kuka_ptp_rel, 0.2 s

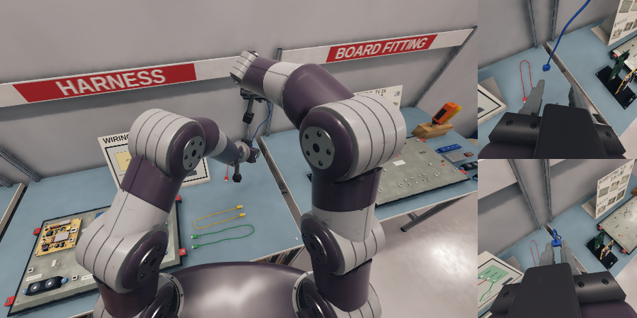R joints -23 28 -16 93 -44 49 56, 589 -91 474, 66 -29 -70, -26 -95 15, 17. L joints -27 22 22 102 1 -13 -1, 546 -55 265, 66 -33 -67, -45 -89 0, 50. Torso joints 806. Base. Camera 21 -1 828, 65 -1 -76, -1 -100 0

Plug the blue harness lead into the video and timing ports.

R: GRIP(0.0)
